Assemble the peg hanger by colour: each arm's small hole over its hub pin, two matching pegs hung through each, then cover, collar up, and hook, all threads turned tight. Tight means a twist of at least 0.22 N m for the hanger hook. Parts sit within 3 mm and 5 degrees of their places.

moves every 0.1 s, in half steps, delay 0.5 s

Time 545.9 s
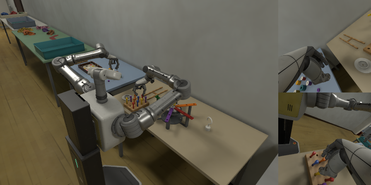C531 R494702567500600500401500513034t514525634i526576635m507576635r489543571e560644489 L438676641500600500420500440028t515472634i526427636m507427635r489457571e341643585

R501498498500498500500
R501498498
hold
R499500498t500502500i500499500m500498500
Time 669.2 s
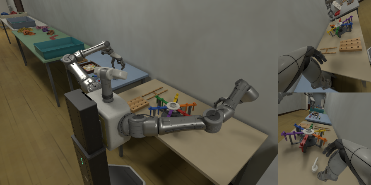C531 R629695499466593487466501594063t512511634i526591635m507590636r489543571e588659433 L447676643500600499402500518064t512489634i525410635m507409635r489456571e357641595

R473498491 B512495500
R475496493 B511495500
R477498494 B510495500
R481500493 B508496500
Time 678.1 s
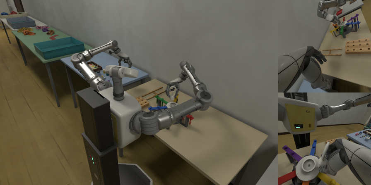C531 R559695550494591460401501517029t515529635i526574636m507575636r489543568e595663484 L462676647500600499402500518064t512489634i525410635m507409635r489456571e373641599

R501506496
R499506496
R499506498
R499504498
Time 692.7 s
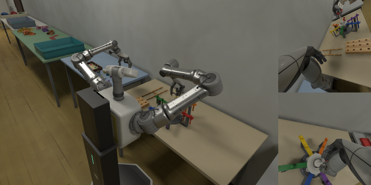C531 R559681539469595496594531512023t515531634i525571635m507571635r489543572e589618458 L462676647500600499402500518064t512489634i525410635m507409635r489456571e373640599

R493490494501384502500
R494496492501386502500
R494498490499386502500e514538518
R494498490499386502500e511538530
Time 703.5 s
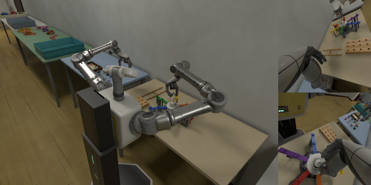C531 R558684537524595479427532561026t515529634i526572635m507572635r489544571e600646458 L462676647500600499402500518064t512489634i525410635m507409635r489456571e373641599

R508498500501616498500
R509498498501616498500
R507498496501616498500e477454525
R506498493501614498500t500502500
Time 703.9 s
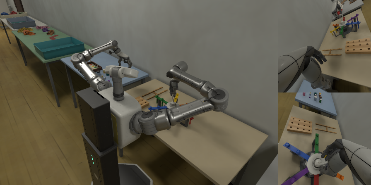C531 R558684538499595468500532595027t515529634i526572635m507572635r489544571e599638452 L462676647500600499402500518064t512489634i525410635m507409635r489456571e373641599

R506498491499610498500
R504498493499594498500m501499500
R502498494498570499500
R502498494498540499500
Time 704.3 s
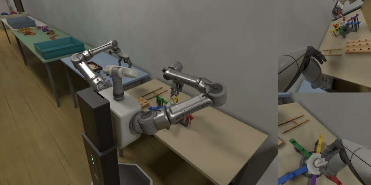C531 R559684539475595480573532561027t515529634i526572635m506572635r489544571e596631453 L462676647500600499402500518064t512489634i525410635m507409635r489456571e373641599

hold
Rm500501500
Rt500502499
R499498498500496500500
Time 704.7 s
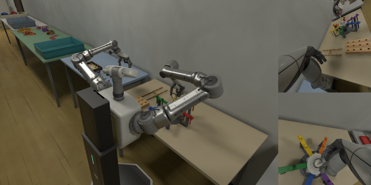C531 R559684539469595502595531494026t515529635i526572635m507572635r489544571e591622459 L462676647500600499402500518064t512489634i525410635m507409635r489456571e373641599

R498494499500472500500t500503499
R498488501500444500500
R496480501502416501500
R493476502501396502500t500499500e518524470
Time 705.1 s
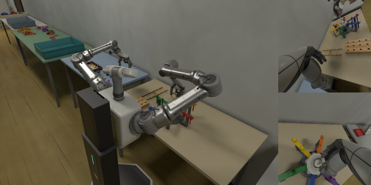C531 R560684539470595505594531483026t515529635i526572635m507572635r489544571e590621460 L462676647500600499402500518064t512489634i525410635m507409635r489456571e373641599

R494472500500388500500
R492472500502386501500
R490478497501386502500
R491482495501386502500
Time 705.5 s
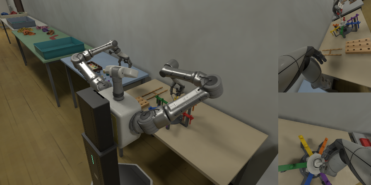C531 R559682539470595495594531512024t515531634i526572635m507572635r489544571e591622459 L462676647500600499402500518064t512489634i525410635m507409635r489456571e373641599

R493490494499386502500
R494494492499386502500
R494498492501386502500e510536517
R494498490501386502500
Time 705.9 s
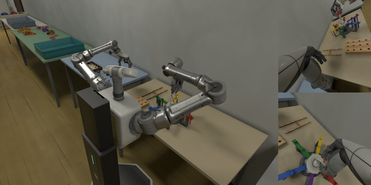C531 R558676539483595474553531579025t515530634i526572635m507572635r489544571e595628453 L462676647500600499402500518064t512489634i525410635m507409635r489456571e373640599

R497498489500386500500
R499502489498386499500
R499508489498386501500
R501516490498388501500
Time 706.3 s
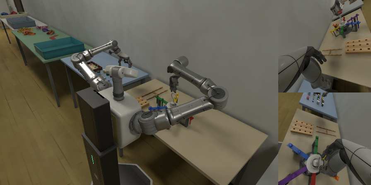C531 R558674538509595470474532591026t515530634i526572635m507572635r489544571e598636453 L462676647500600499402500518064t512489634i525410635m507409635r489456571e373641599

R503524490498402501500
R502530492498424499500e497518528
R502528494498458499500e498498508
R499522496500492500500e499492498
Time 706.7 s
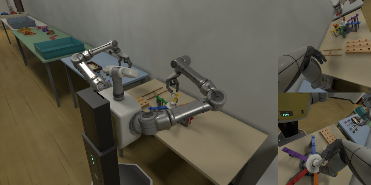C531 R558675537529595488413531539026t515530634i526572635m507572635r489544571e600644459 L462676647500600499402500518064t512489634i525410635m507409635r489456571e373641599

R499514498500530500500e502492486
R498506499500562500500e504490476
R497500503500588500500
R495498505500606500500e505490466
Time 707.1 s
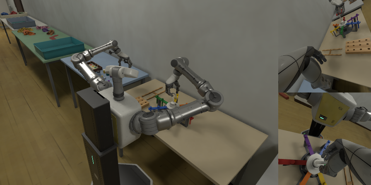C531 R559681537530595507408531478026t515530634i526572635m507572635r489544571e599651467 L462676647500600499402500518064t512489634i525410635m507409635r489456571e373641599

R497498505500614500500
R500498506502616501500m499499500
R501498504502616499500t500501500
R503498503502614499500
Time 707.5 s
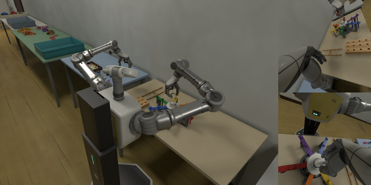C531 R558684537531595498405531506026t515530634i526572635m507572635r489544571e600649464 L462676647500600499402500518064t512489634i525410635m507409635r489456571e373641599

R505498503502614499500
R506498502502614501500t500501501
R506498500502614501500
R508498500501616498500e483456510
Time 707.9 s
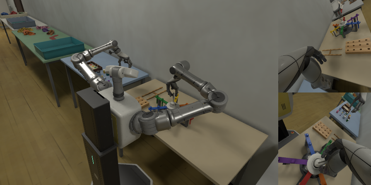C531 R558684538519595474442532575026t515529634i526572635m507572635r489544571e600645456 L462676647500600499402500518064t512489634i525410635m507409635r489456571e373641599

R509498498501616498500
R507498496501614498500t500502499e477454525
R506500493501614498500e471448530
R506498491501610498500e470454533
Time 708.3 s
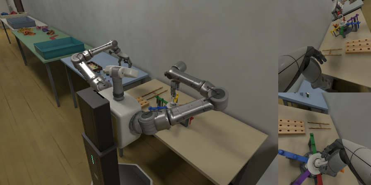C531 R558684538493595469520532593027t515529635i526572635m507572636r489544571e599637451 L462676647500600499402500518064t512489634i525410635m507409635r489456571e373641599

R504498493499592498500e475466531
R502498494498570499500m500500499
R501498496500538500500
R501498496500514500500t500502499
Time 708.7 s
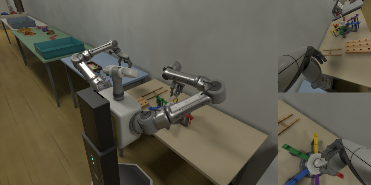C531 R559684539472595486584532543026t515529635i526572635m507572636r489544571e594628454 L462676647500600499402500518064t512489634i525410635m507409635r489456571e373641599

R499498496
Rt501503499m500500501
R499498498500494500500
R498494499500472500500
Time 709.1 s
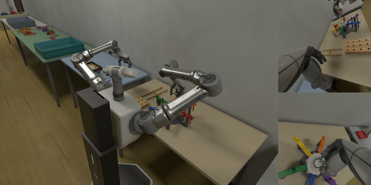C531 R560684539469595505594531486026t515529634i526572635m507572635r489544571e589620459 L462676647500600499402500518064t512489634i525410635m507409635r489456571e373641599

R498488501500444500500
R496482501500416500500
R494476500500396500500t500499501
R494472500500388500500
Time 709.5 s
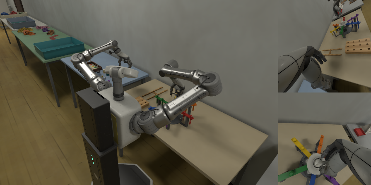C531 R559684539469595505594531484026t515530634i526572635m507572635r489544571e589619460 L462676647500600499402500518064t512489634i525410635m507409635r489456571e373641599

R492472500501386502500t500498501e517528474
R492476498501386502500t500499500e516528479
R491482495501386502500
R491490494501386502500
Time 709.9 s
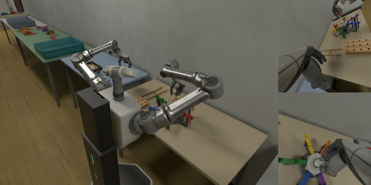C531 R559681539471595490590531530024t515532633i526572635m507572636r489544571e591622457 L462676647500600499402500518064t512489634i525410635m507409635r489456571e373641599

R494496492499386502500
R494498492499386502500
R494498490499386502500
R497500489499386502500e507536535
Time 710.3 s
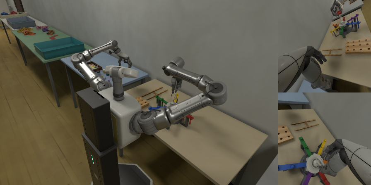C531 R558675539489595471535531588026t515530634i526572635m507572636r489544571e595628451 L462676647500600499402500518064t512489634i525410635m507409635r489456571e373641599

R499502489499386502500e503534542
R501508490500386500500e501538550
R501516490498388499500e499538551
R503524490498402501500
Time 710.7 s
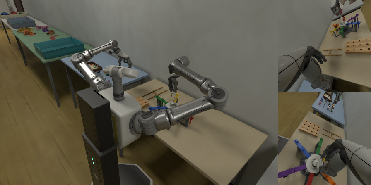C531 R558675538515595472455531584026t515530634i526572635m507572636r489544571e598637453 L462676647500600499402500518064t512489634i525410635m507409635r489456571e373641599

R502530492498422501500e498526532
R502528494498456499500e498506514
R499522496498492499500e500496500
R497514497498530499500e502492486
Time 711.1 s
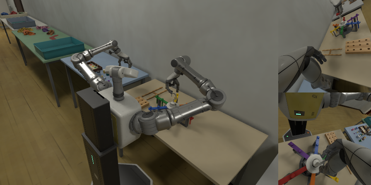C531 R558676537531595495407531520026t515530634i526572635m507572636r489544571e599645461 L462676647500600499402500518064t512489634i525410635m507409635r489456571e373641599

R496508499500562500500e502488476
R497502503500588500500e504488468
R497498505500606500500
R497498505502614501500
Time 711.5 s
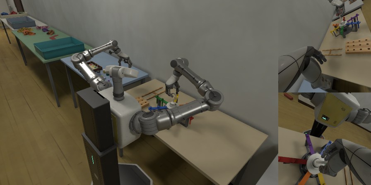C531 R559682537530595508408531476026t515530634i526572635m507572636r489544571e599650467 L462676647500600499402500518064t512489634i525410635m507409635r489456571e373641599

R498498506502616499500
R503496505502616499500
R505496505502616501500t500501500
R505498503502614501500m500500499
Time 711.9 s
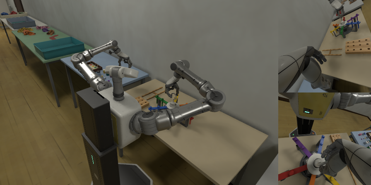C531 R558684537530595491408531524026t515529634i526572635m507572636r489544571e600647462 L462676647500600499402500518064t512489634i525410635m507409635r489456571e373641599

R506498502502614499500
R506498502502614499500
R508498500502616499500t500502500
R509498498501616498500m500499500
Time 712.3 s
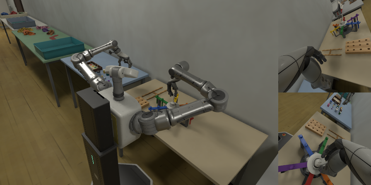C531 R558684538513595471460532586027t515529634i526572635m507572636r489544571e600641453 L462676647500600499402500518064t512489634i525410635m507409635r489456571e373641599

R507498496501614498500e478458527
R506498493500614500500t501503499e469446529
R505498491498612499500e466446532
R504498493499594498500
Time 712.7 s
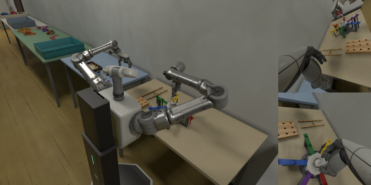C531 R558684539486595472540532586027t515529635i526572635m507572635r489544571e597634451 L462676647500600499402500518064t512489634i525410635m507409635r489456571e373641599

R502498494499568498500
R502498494498538499500
hold
R499498498500502500500
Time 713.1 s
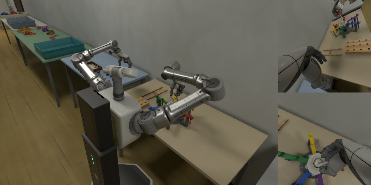C531 R559684539469595492592532524026t515529634i526572635m507572635r489544571e592624455 L462676647500600499402500518064t512489634i525410635m507409635r489456571e373641599

R499498498
hold
R499498498500496500500
R498494499500472500500
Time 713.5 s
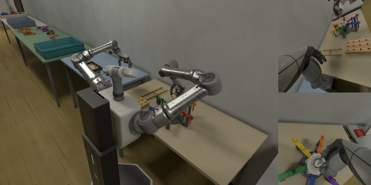C531 R560684539470595505594531484026t515529634i526572635m507572635r489544571e588618460 L462676647500600499402500518064t512489634i525410635m507409635r489456571e373641599

R498488501499444502500
R498482501499416502500
R496476501500396500500t500499500
R492472500502388501500e518526470
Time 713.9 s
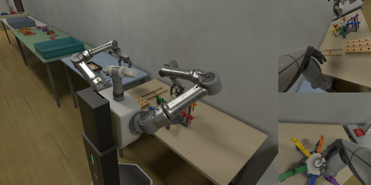C531 R559684539470595505594531484026t515530634i526572635m507572635r489544571e588618460 L462676647500600499402500518064t512489634i525410635m507409635r489456571e373641599

R490472499502386501500
R490476497501386502500
R493484496499386502500
R493490494499386502500
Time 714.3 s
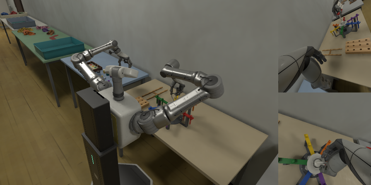C531 R559681539471595489590531530024t515531634i526572635m507571635r489544571e591621457 L462676647500600499402500518064t512489634i525410635m507409635r489456571e373641599

R494494492501386502500
R494496490501386502500e512536516
R494498490500386500500
R496500491500384500500
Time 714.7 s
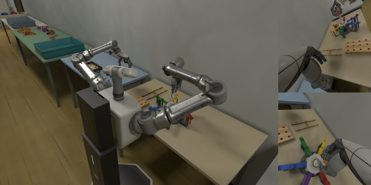C531 R558676539489595471535531588025t515530634i526572635m507571635r489544571e595627451 L462676647500600499402500518064t512489634i525410635m507409635r489456571e373641599

R499504489499386502500
R501510488498386501500
R501516488498388501500e499536551
R503522490498404499500
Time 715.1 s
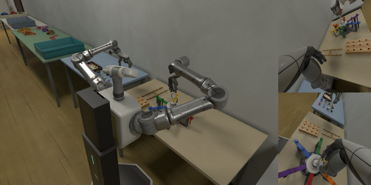C531 R558675538515595473455531584025t515530634i526572635m507571635r489544571e598636452 L462676647500600499402500518064t512489634i525410635m507409635r489456571e373641599

R502528492498422499500
R502528494498456499500
R499524496498492499500
R496514499500530500500
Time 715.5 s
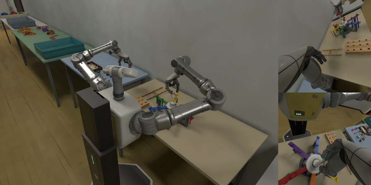C531 R558676537530595494407531520025t515530634i526572635m507571635r489544571e599644461 L462676647500600499402500518064t512489634i525410635m507409635r489456571e373641599

R496506501500562500500
R498502501500588500500
R497498503500606500500e503470457
R498498506500614500500
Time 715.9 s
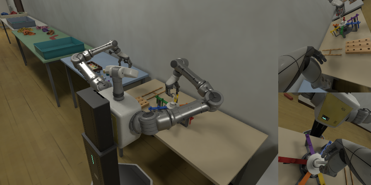C531 R559682537530595508408531476025t515530634i526572635m507571635r489544571e599651467 L462676647500600499402500518064t512489634i525410635m507409635r489456571e373641599

R498498506502616499500
R501498504502616499500
R503498503502616501500m500501500
R505498503502616501500t500501501m500501501
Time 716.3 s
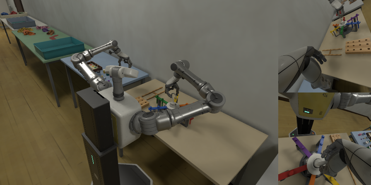C531 R558684537530595491408531524026t515530634i526572635m507571635r489544571e600650463 L462676647500600499402500518064t512489634i525410635m507409635r489456571e373641599

R506498502502616499500
R506498500502616499500e484458500
R508498500501616498500
R509498498501616498500t500502499
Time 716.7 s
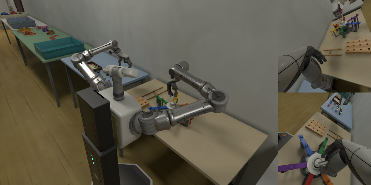C531 R558684538513595471460532586026t515529634i526572635m507571635r489544571e600643454 L462676647500600499402500518064t512489634i525410635m507409635r489456571e373640599

R507498496501616498500
R508498494501616498500m500499499
R506498491501612498500e474458535
R504496493499594498500e475462531
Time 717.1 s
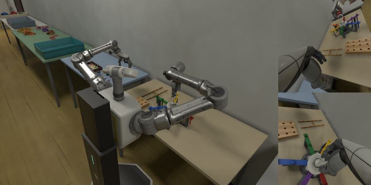C531 R558684539486595471540532586027t515529635i526572635m507572636r489544571e598635451 L462676647500600499402500518064t512489634i525410635m507409635r489456571e373641599

R502496494499572498500
R502498494499540498500t501503499m499499500
hold
hold
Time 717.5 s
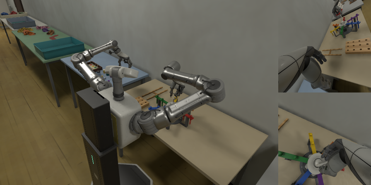C531 R559684539469595492591532525027t515528635i526572635m507572635r489544571e594627456 L462676647500600499402500518064t512489634i525410635m507409635r489456571e373641599

R500492500500474500500t501504499
R498486501500444500500m499498499
R496480501500416500500t501504499
R493476502499396502500m501500500
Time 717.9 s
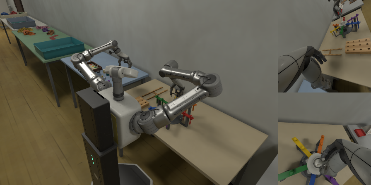C531 R559684539470595505594531484028t515528634i526572635m507573635r489544571e590621460 L462676647500600499402500518064t512489634i525410635m507409635r489456571e373641599

R494472500501388502500t500499501e518526470
R492472498502386501500t500498501
R491476495502386501500t500498501
R491484495499386502500t500499500
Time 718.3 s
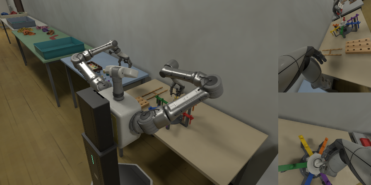C531 R559682539470595496594531512024t515531634i526572635m506571635r489544571e591622459 L462676647500600499402500518064t512489634i525410635m507409635r489456571e373641599

R493490496499386502500
R493494494501386502500
R494498490501386502500
R495500488499386502500
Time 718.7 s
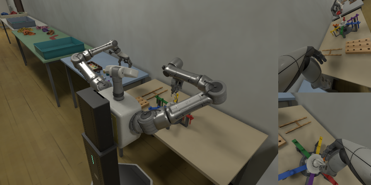C531 R558677539483595474554531579025t515531634i526572635m507571635r489544571e595628453 L462676647500600499402500518064t512489634i525410635m507409635r489456571e373640599

R497500489499386502500e504534538
R499502489500386500500e501532544
R499508489498386499500e499534549
R501516490498388501500
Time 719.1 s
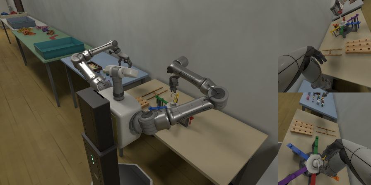C531 R558675538509595470474531591025t515530634i526572635m507571635r489544571e598636452 L462676647500600499402500518064t512489634i525410635m507409635r489456571e373640599

R503526490498404501500
R502534492498422499500e498526531
R502534494498456499500e497500510
R499530496498490499500e501500498
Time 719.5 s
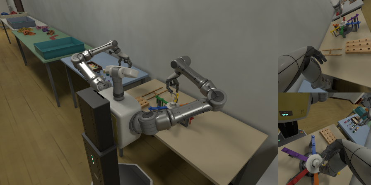C531 R558676537529595488413531539025t515530634i526572635m507571635r489544571e600644459 L462676647500600499402500518064t512489634i525410635m507409635r489456571e373641599

R499520498500530500500e503500488
R498510499500556500500e504492478
R496502499500554500500e503492480
R496498501500546500500
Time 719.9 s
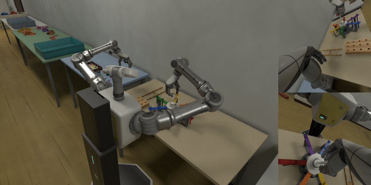C531 R559682537530595508408531477025t515530634i526572635m507571635r489544571e600652467 L462676647500600499402500518064t512489634i525410635m507409635r489456571e373641599

R498498501500558500500e505504483
R499498502502574501500m499500500
R499498502502574499500
R499498502502568499500
